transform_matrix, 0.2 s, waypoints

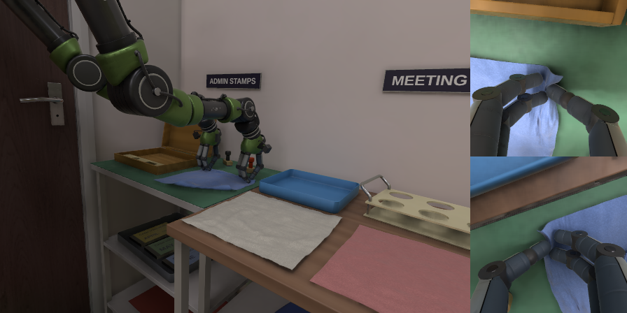R 647 -233 795, -5 1 -100, -97 22 5, 1, tips 0 -6 141, 12 15 145, -12 8 144. L 646 -39 795, -5 0 -100, 100 0 -5, 0, tips 0 6 141, 12 -15 145, -12 -7 144. Camera -71 -728 1052, 77 60 -21, 62 -78 5
right matrix: -0.217 -0.975 -0.054 0.647 -0.976 0.217 0.008 -0.233 0.004 0.054 -0.999 0.795; gripper: 0.001; thumb: 0.000 -0.006 0.141; index: 0.012 0.015 0.145; middle: -0.012 0.008 0.144
left matrix: -0.003 0.999 -0.052 0.646 1.000 0.003 0.003 -0.039 0.003 -0.052 -0.999 0.795; gripper: 0.000; thumb: 0.000 0.006 0.141; index: 0.012 -0.015 0.145; middle: -0.012 -0.007 0.144

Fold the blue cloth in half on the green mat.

right matrix: -0.215 -0.975 -0.047 0.648 -0.977 0.215 0.010 -0.234 0.001 0.048 -0.999 0.793; gripper: 0.000; thumb: 0.000 -0.004 0.141; index: 0.012 0.004 0.143; middle: -0.012 0.004 0.143
left matrix: -0.002 0.999 -0.047 0.648 1.000 0.002 0.001 -0.038 0.001 -0.047 -0.999 0.791; thumb: 0.000 0.003 0.140; index: 0.012 -0.004 0.143; middle: -0.012 -0.005 0.143
